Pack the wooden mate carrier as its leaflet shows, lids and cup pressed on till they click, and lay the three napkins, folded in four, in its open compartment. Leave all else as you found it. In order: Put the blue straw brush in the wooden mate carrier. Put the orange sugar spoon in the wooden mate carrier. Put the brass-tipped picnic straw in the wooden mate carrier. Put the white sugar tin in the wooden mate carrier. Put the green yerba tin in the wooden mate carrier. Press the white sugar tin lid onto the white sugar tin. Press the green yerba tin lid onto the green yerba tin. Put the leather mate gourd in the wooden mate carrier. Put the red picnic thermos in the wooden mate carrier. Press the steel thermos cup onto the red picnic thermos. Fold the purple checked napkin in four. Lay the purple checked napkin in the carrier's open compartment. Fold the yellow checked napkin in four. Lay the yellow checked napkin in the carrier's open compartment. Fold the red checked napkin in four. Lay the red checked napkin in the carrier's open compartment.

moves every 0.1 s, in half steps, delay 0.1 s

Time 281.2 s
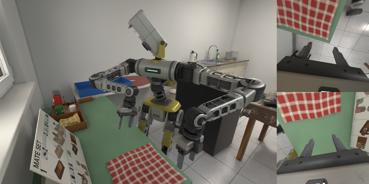C520 R478618414478597485420474447061e432562463 L548623355493600495583509555070e619550383

R500500498 L502500500 B503500482
R502500498 L504500501 B501500491
hold
hold
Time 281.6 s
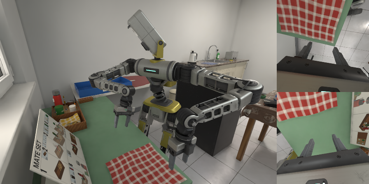C520 R474618415478597487417474450061e430562468 L541623354493600495586509551070e612550377

hold
hold
R505506493500500498500 L494504499
R511512484503500496497 L484510497500500498496
R519520473505500493500 L473516493
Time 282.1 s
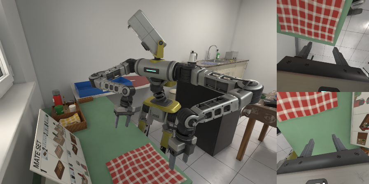C520 R475619414478597487417475450061e431563466 L541623354493600495586509551069e611551376

R526528464506500491500 L465522492503498496496
R532538453506498489500 L457528491503498496500
R536544443507498485500 L449532489503500496496
R540544442509498485500 L443534488503500496500
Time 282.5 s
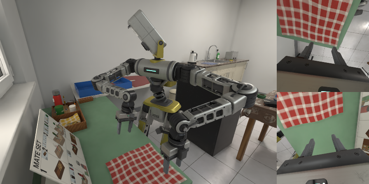C520 R481626405486599492416483449058e439567460 L532629352495600497585506552058e600554372

R540544442509500485497 L443536488503498494497
R538542446509500485500 L451534490503498494500
R532540453506498487500 L459532491
R524538468504498490500 L468532495500500498500
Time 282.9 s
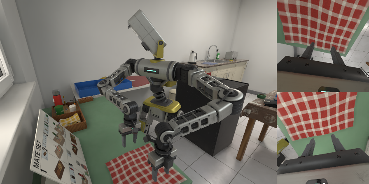C520 R489635393497600499415497448055e452572452 L521636350499600500585501552055e586559369

R514538478 L478532496
R506536489 L488534498
R501534496 L496534499
R500526500 L500526500
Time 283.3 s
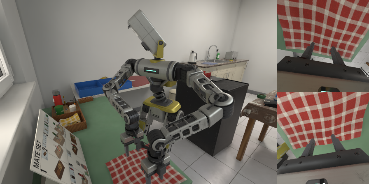C520 R492643389500600500415500447055e456574451 L517643349500600500585500552055e581562369

R500516500 L500518500
R500512500 L498512500
R500512500 L500510500
R500510500 L502510500
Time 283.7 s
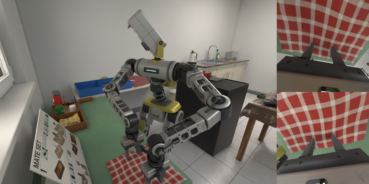C520 R492647389500600500415500447055e458577451 L517647349500600500585500552055e580564369

R500510500 L502510500
R500510500 L500510500e494498499
R500510500 L498510500
L500508500500500500497
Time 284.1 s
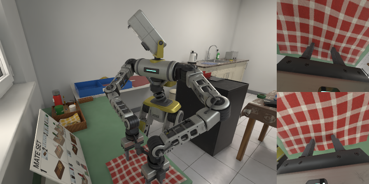C520 R492649389500600500415500447055e458577451 L517649349500600500585500552055e579564369

L500508500502500500508
L500508500502500500510
L500508500500500500500
L502508500500500500490
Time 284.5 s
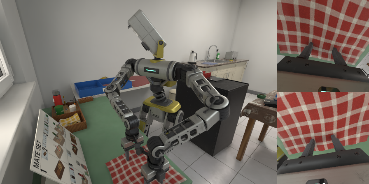C520 R492649389500600500415500447055e459577451 L517649349500600500585500552064e579564369

hold
hold
hold
R498508500500500500490 L502508500500500500491
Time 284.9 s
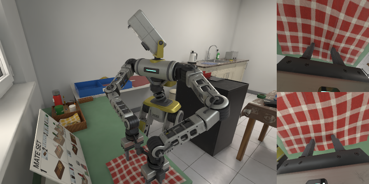C520 R492649389500600500415500447055e459577451 L517649349500600500585500552054e579564369

R498508500500500500490
hold
hold
R500508500500500500492 L502508500500500500493
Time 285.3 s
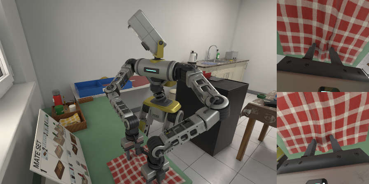C520 R492649389500600500415500447045e459577451 L517649349500600500585500552045e579564369

hold
hold
hold
R498508500500500500490 L502508500500500500490
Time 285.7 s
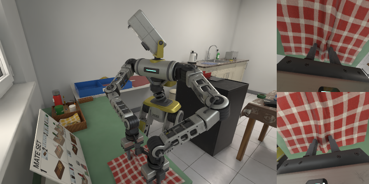C520 R492649389500600500415500447037e459577451 L517649349500600500585500552038e579564369

R498508500500500500490 L502508500500500500490
R498508502500500500503
R498508502500502500492 L500508500500500500490
R498508500502502500490 L500508500500500500490
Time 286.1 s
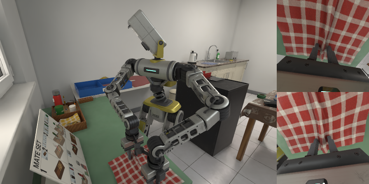C520 R492649389500600499415500447030e458577451 L517649349500600500585500552019e579564369

R498508500502500500500
hold
hold
R500508502500500500500
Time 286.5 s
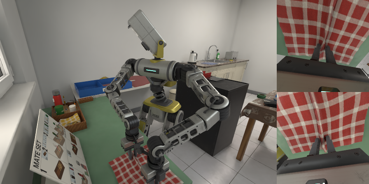C520 R492649389500600500415500447020e459577451 L517649349500600500585500552019e579564369

R500508502500500500490 L500508500500500500492
R498508502500500500490
hold
hold
R498508500502500500495 L502508500500500500494
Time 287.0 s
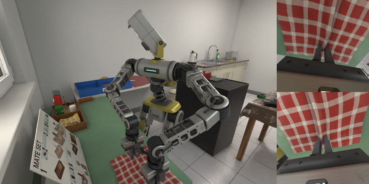C520 R492649389500600499415500447011e459577451 L517649349500600500585500552011e579564369

R498508500502500500495 L502508500500500500494
R498508502500500500495
hold
hold
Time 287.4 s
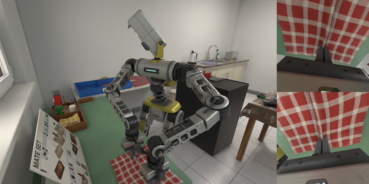C520 R492649389500600500415500447002e459577451 L517649349499600499585501552002e579564369

hold
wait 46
R498496502500500502500 L502498500
R496484501 L500486500500500500500
R496468499500500502500 L498468500500500502500
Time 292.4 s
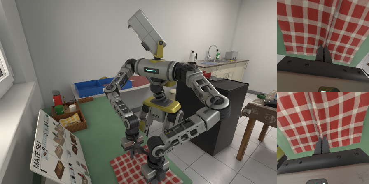C520 R492648389500600499415499447002e458577451 L517649349500600500585500552002e579564369

R498456502499500504500 L496454499497500504500
R496452501497500504500 L496450499497500504500
R496452501497500504500 L498452500497500504500
R496452501499502504500 L496452501
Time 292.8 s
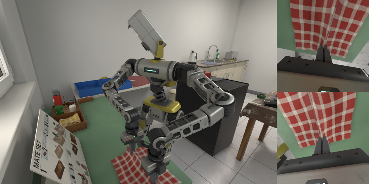C520 R491638389497600497415496447002e454572451 L516638349497600498585504552002e583560369

R496452501499502504500 L496452499498500502500
R496452499497500504500 L496452499497500504500
R494452501 L494454501497500504500
R489454504499500504500 L489454504497500504500e503476496
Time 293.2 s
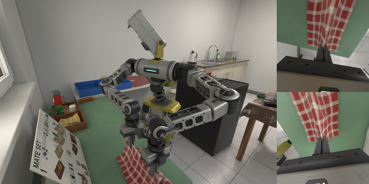C520 R490628389495600496415494448002e452568450 L515628349495600496585507552002e585557368

R480458509497500506500 L483458507497500504500
R469462513494500509500 L469462513497500508500
R458464517494500513500 L457466517494500513500
R449474524494500513500 L447472523491500515500
